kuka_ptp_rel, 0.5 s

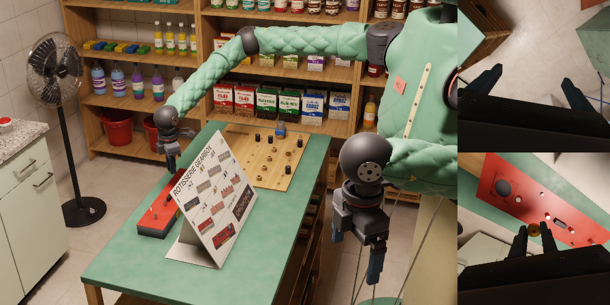R joints 79 54 -97 89 -96 74 -150, 827 -409 132, -1 0 -100, -11 99 0, 24. L joints 116 76 -105 102 98 -98 26, 694 581 486, 0 0 -100, 0 100 0, 110. Torso joints 888. Base. Camera 1138 1199 1135, -27 -82 -50, -94 33 -3

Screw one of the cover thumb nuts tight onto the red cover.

R: PTP_REL {A1 0.35, A2 -12.10, A3 0.02, A4 -12.20, A5 1.73, A6 0.49, A7 -8.01}
R: GRIP(0.0)
L: PTP_REL {A1 0.04, A2 0.06, A3 0.02, A4 0.18, A5 -0.02, A6 -0.02, A7 0.12}
